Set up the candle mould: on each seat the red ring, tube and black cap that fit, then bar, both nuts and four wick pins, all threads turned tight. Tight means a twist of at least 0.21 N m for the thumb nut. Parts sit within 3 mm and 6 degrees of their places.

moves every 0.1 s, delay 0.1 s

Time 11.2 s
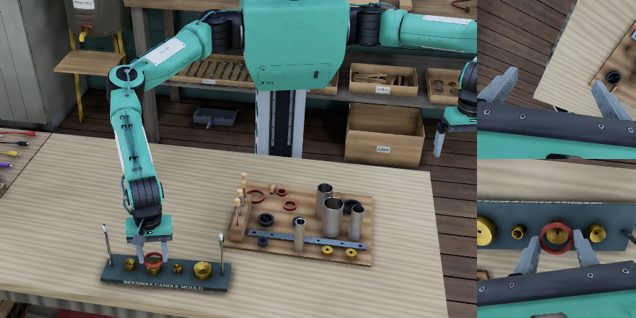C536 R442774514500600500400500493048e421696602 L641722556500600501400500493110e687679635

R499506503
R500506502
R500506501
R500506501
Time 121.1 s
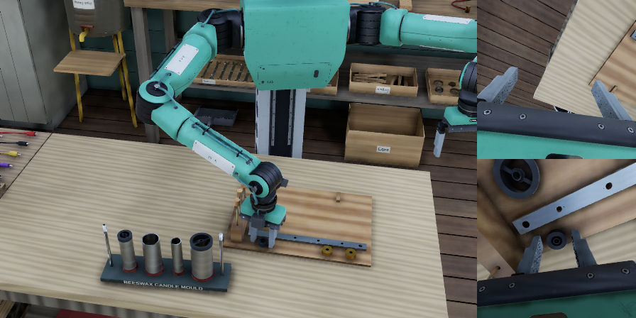C536 R513782538500600501590500456043e442701591 L641723556500600501400500493110e687679635

R499500500500500500460
R499500501500500500460
R500500501500500500463
hold
R500496501e502494498
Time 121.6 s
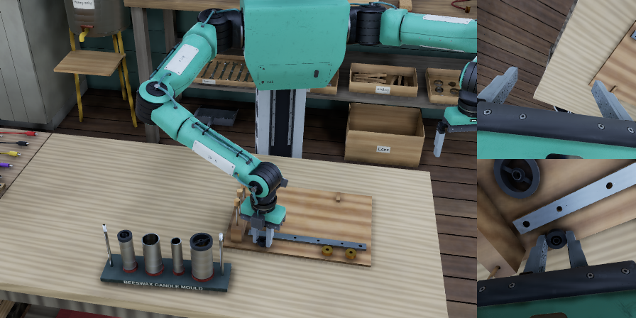C536 R513782538500600501590500456028e442701591 L641723556500600501400500493110e687679635

R499489501e501491498
R497477499
R492465498500502500500
R484457495500505500500
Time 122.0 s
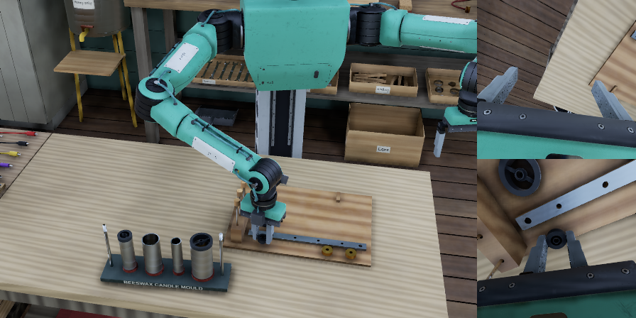C536 R513778537500600501590500456028e441698591 L641722555500600501400500493110e687679635

R474455490500509500500
R465459486501512500500e483479509
R459464482501514500500
R455471481500515500500
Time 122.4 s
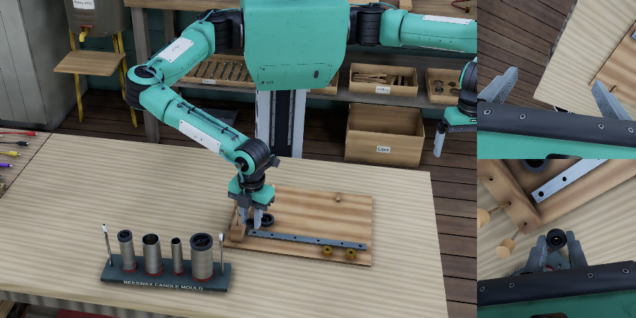C536 R503760533500600501584500446028e434690594 L641723556500600501400500493110e687679635

R452476480500516500500
R450480479500516501500e487491509
R449484478500517501500e491493506
R450489478500517500500e493496505
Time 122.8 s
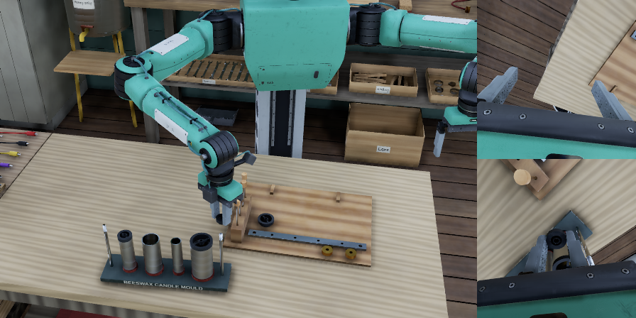C536 R483749524500600501570501429028e427685598 L641722556500600501400500493110e687679635

R451493479500517500500
R457498482500514501500
R466503485499511501500
R477508490499508501500
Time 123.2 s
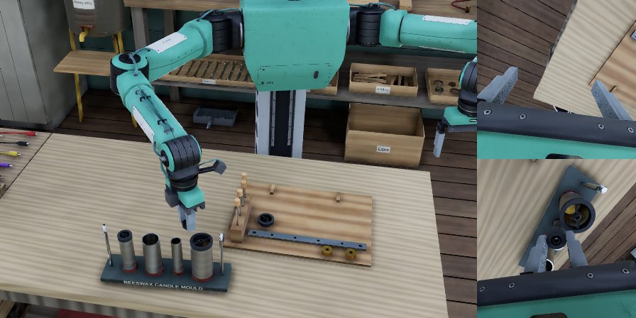C536 R463746515500600502551501414028e425685599 L641722556500600501400500493110e687679635

R489511496
R498510500
hold
hold
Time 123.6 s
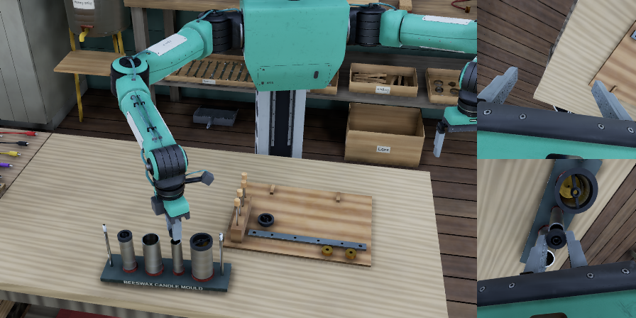C536 R457750512500600501545501411028e425687599 L641722556500600501400500493110e687679635

hold
R500502501500500499500
R500505501
R500507501
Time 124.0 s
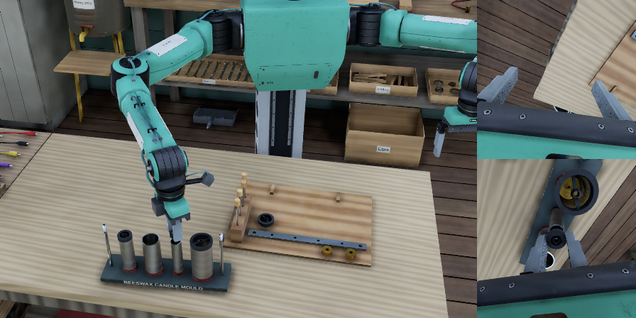C536 R457751512500600501545501411028e425688599 L641722556500600501400500493110e687679635

R500506501
R500505501
R500505501
R500505501
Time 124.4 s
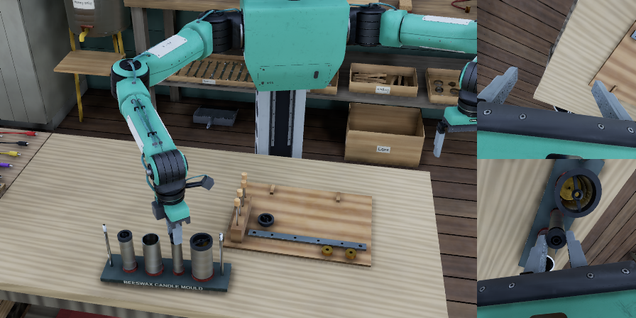C536 R457754512500600501545501411028e425689599 L641722556500600501400500493110e687679635

R500505501
R500504501
R500504501e502499499
hold
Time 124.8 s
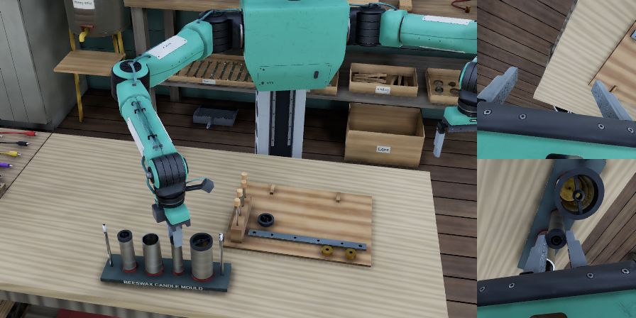C536 R457756512500600501545501411028e425690599 L641722556500600501400500493110e687679635

hold
hold
R500502501500500500533
hold
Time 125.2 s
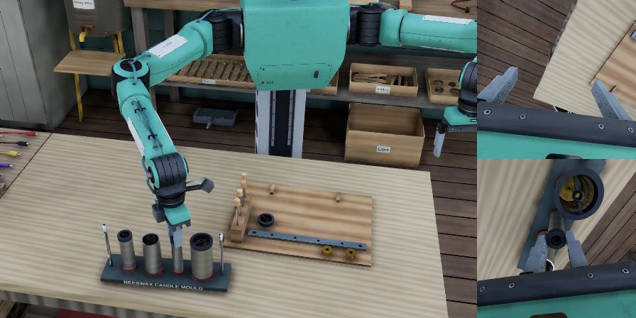C536 R458756512500600501545500411028e425689599 L641723556500600501400500493110e687679635

hold
hold
hold
hold
R500497501
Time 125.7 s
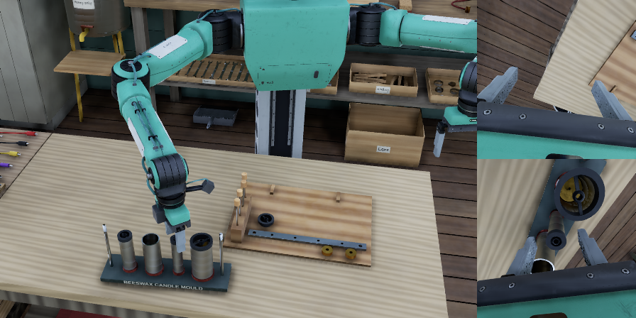C536 R458756512500600501545501411061e425689599 L641722556500600501400500493110e687679635

R500491501
R504487505500503500500
R510486510500508500500
R517486515500513500500
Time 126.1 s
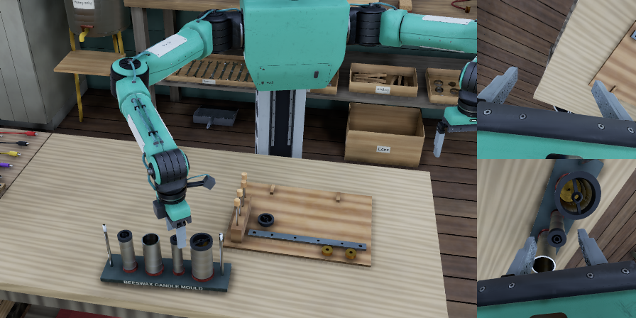C536 R459753513500600501542501409061e425688599 L641722556500600501400500493110e687679635

R521487519500517500500
R524489521500519500500
R525490521500519500500e497490503
R524491521501519500500
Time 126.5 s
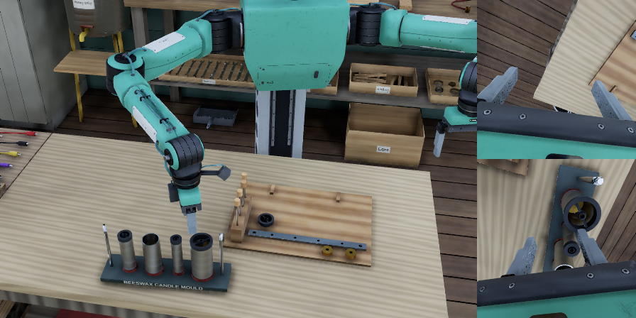C536 R468748521500600500519500402061e422685601 L641722556500600501400500493110e687679635

R524492521501519500500
R524493521500519500500
R524493521500519500500
R525495521500519500500
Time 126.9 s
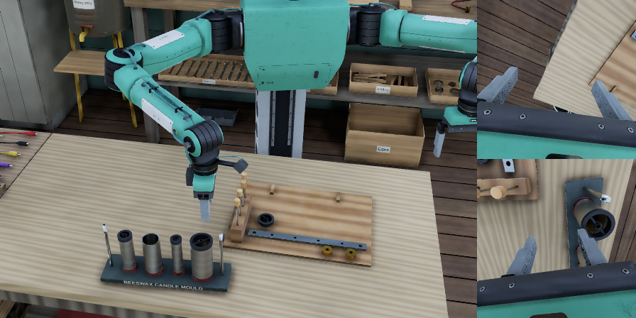C536 R478744529500600500492500400061e421682602 L641722556500600501400500493110e687679635

R525496521501519499500
R525496521501519499500e504493498
R524497521500519500500e505494497
R524498521500518500500e505495497
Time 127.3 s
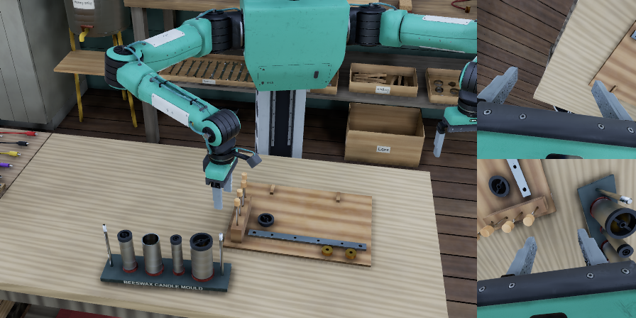C536 R488742538500600501464501407061e422680602 L641723555500600501400500493110e687679635

R524500521501519500500
R525501520500519500500
R525502521500519500500
R524504521500519500500
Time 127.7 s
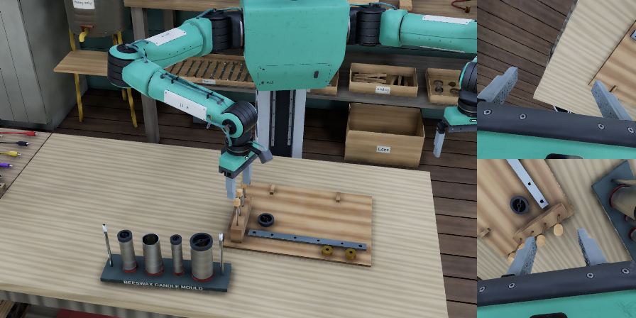C536 R499742546500600500441500420061e424679601 L641723556500600501400500493110e687679635

R524507521500519500500
R525511520500519500500
R525515521500519500500e513501492
R522524519500517500500
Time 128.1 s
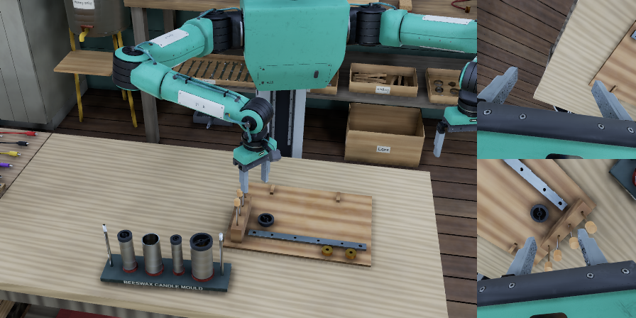C536 R509746554499600500421500439061e428679598 L641723556500600501400500493110e687679635

R519536516500515500500
R513544512501510499500
R507543506500505499500
R501537502e504517497
